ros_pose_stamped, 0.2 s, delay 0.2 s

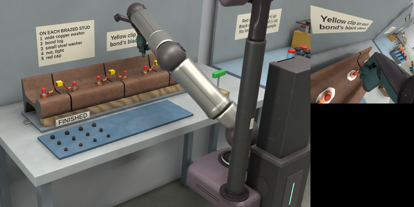R 684 -43 982, 0 0 -100, 47 -88 0, 0, tips 21 44 81, 18 47 124, 6 44 74, -10 40 66, -22 39 60. Base. Camera -712 1003 1539, 71 -57 -41, -61 -79 4
pose: {position: {x: 0.6837, y: -0.0427, z: 0.9822}, orientation: {x: -0.970, y: -0.245, z: 0.001, w: 0.002}}
gripper: {position: 0.0000}
thumb: {thumb_x: 0.0211, thumb_y: 0.0438, thumb_z: 0.0805}
index: {index_x: 0.0176, index_y: 0.0475, index_z: 0.1245}
middle: {middle_x: 0.0062, middle_y: 0.0437, middle_z: 0.0744}
ring: {ring_x: -0.0099, ring_y: 0.0398, ring_z: 0.0664}
little: {little_x: -0.0223, little_y: 0.0390, little_z: 0.0600}
base: {forward: 0.0000, left: 0.0000, turn_left: 0.000}

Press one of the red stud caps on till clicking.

pose: {position: {x: 0.6847, y: 0.0087, z: 0.9829}, orientation: {x: -0.912, y: -0.410, z: 0.001, w: 0.000}}
thumb: {thumb_x: 0.0215, thumb_y: 0.0438, thumb_z: 0.0803}
index: {index_x: 0.0170, index_y: 0.0482, index_z: 0.1243}
middle: {middle_x: 0.0062, middle_y: 0.0437, middle_z: 0.0742}
ring: {ring_x: -0.0099, ring_y: 0.0400, ring_z: 0.0665}
little: {little_x: -0.0222, little_y: 0.0386, little_z: 0.0604}
base: {forward: -0.0002, left: -0.0001, turn_left: 0.000}
